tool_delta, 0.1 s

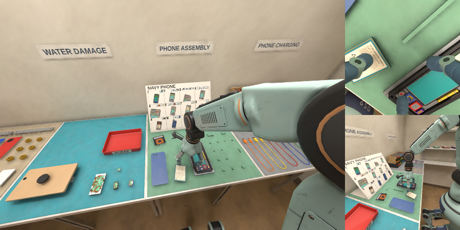R 80 531 301, -3 100 -3, 90 4 44, 75, tips 0 -51 147, 38 22 147, -36 21 147. Base. Camera 576, 0 64 77, 100 0 0

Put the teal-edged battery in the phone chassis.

R487480501501497467492t500505500i497499500m501499500 B500500500
